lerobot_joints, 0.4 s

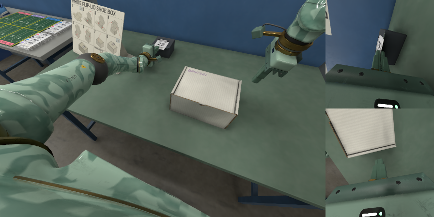R joints 120 21 -116 75 137 -84 -20, 603 -122 195, 10 7 -99, 99 4 10, 0. L joints 82 26 -123 33 -50 -34 97, 806 370 79, 100 -1 -10, -10 -1 -100, 0. Torso joints 279. Base. Head 25 55. Camera 156 30 503, 52 24 -82, 42 -91 0
{"right_j1.pos": 120.3, "right_j2.pos": 20.5, "right_j3.pos": -116.3, "right_j4.pos": 74.7, "right_j5.pos": 136.7, "right_j6.pos": -84.5, "right_j7.pos": -20.5, "right_grip.pos": 0, "left_j1.pos": 82.0, "left_j2.pos": 26.2, "left_j3.pos": -123.1, "left_j4.pos": 32.6, "left_j5.pos": -50.1, "left_j6.pos": -34.1, "left_j7.pos": 96.6, "left_grip.pos": 0, "t1.pos": 279.4, "forward.pos": 0.0, "left.pos": 0.0, "turn_left.pos": 0.0, "pan.pos": 24.9, "tilt.pos": 55.0}

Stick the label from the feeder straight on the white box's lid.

{"right_j1.pos": 120.4, "right_j2.pos": 20.5, "right_j3.pos": -116.2, "right_j4.pos": 74.7, "right_j5.pos": 136.7, "right_j6.pos": -84.5, "right_j7.pos": -20.4, "right_grip.pos": 0, "left_j1.pos": 91.4, "left_j2.pos": 42.4, "left_j3.pos": -120.5, "left_j4.pos": 66.2, "left_j5.pos": -30.8, "left_j6.pos": -41.8, "left_j7.pos": 70.5, "left_grip.pos": 0, "t1.pos": 279.1, "forward.pos": -0.2, "left.pos": -0.1, "turn_left.pos": 0.0, "pan.pos": 25.0, "tilt.pos": 55.0}
